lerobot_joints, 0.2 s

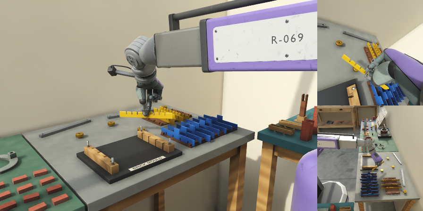R joints -11 84 121 -33 -61 60, 739 49 81, 2 -2 -100, 78 -63 3, 0, tips 15 42 121, 24 54 121, 6 53 123, -8 28 64, -17 31 56. Torso joints 697. Base. Camera -5 436 337, 83 -49 -27, -51 -86 -1
{"j1.pos": -10.5, "j2.pos": 83.9, "j3.pos": 120.9, "j4.pos": -32.9, "j5.pos": -60.6, "j6.pos": 59.8, "grip.pos": 0, "thumb_x.pos": 14.9, "thumb_y.pos": 42.1, "thumb_z.pos": 121.5, "index_x.pos": 23.8, "index_y.pos": 53.5, "index_z.pos": 120.8, "middle_x.pos": 6.4, "middle_y.pos": 53.1, "middle_z.pos": 123.0, "ring_x.pos": -7.6, "ring_y.pos": 28.4, "ring_z.pos": 63.9, "little_x.pos": -16.8, "little_y.pos": 30.6, "little_z.pos": 55.9, "t1.pos": 697.2, "forward.pos": 0.0, "left.pos": 0.0, "turn_left.pos": 0.0}

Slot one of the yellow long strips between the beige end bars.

{"j1.pos": -11.5, "j2.pos": 83.6, "j3.pos": 100.8, "j4.pos": -29.6, "j5.pos": -55.6, "j6.pos": 51.8, "grip.pos": 0, "thumb_x.pos": 22.9, "thumb_y.pos": 83.2, "thumb_z.pos": 91.4, "index_x.pos": 17.9, "index_y.pos": 32.1, "index_z.pos": 110.0, "middle_x.pos": 3.4, "middle_y.pos": 28.2, "middle_z.pos": 106.0, "ring_x.pos": -7.9, "ring_y.pos": 28.6, "ring_z.pos": 63.4, "little_x.pos": -16.4, "little_y.pos": 30.6, "little_z.pos": 56.5, "t1.pos": 697.2, "forward.pos": 0.0, "left.pos": 0.0, "turn_left.pos": 0.0}
